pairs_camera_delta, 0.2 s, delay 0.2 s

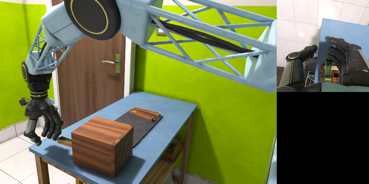R -387 185 815, -6 94 33, 39 -28 88, 33, tips 0 -29 176, 30 27 178, 0 27 178, -30 27 178. Camera 1315, 5 -94 -32

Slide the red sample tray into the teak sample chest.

position x=+59 y=+9 z=-23 rotation rx=-0.1 ry=+0.0 rz=+0.0 grip=+1 thumb thumb_x=+0 thumb_y=+0 thumb_z=+0 index index_x=+0 index_y=-1 index_z=+0 middle middle_x=+0 middle_y=+0 middle_z=+0 ring ring_x=+0 ring_y=+0 ring_z=+0
